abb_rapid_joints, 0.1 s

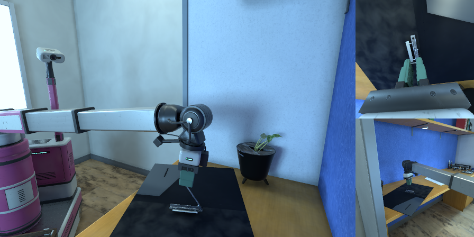R joints -49 96 315 314 -2 -103 -17, 697 851 849, -6 -13 -99, -91 41 1, 11. Camera 1153 706 1128, -95 25 -20, 26 97 -1
MoveAbsJ [-48.6,95.5,315.2,313.8,-2.0,-103.4,-17.3], vmax, fine, tool0;
g_MoveTo 11.4;

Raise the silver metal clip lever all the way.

MoveAbsJ [-48.8,96.0,321.0,319.6,-1.3,-101.0,-16.9], vmax, fine, tool0;
g_MoveTo 10.4;
